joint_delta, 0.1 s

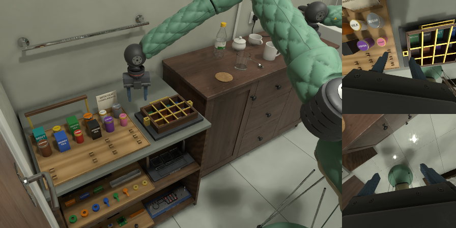R joints 83 44 -78 123 -91 99 -102, 632 -115 1017, 0 0 -100, 0 -100 0, 110. L joints 111 -4 121 104 76 58 84, 635 664 902, 1 1 -100, -9 -100 -1, 57. Torso joints 649. Base. Camera -303 789 1609, 73 -22 -65, -26 -96 3

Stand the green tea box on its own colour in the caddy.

L498543495465493498395500 B500500500
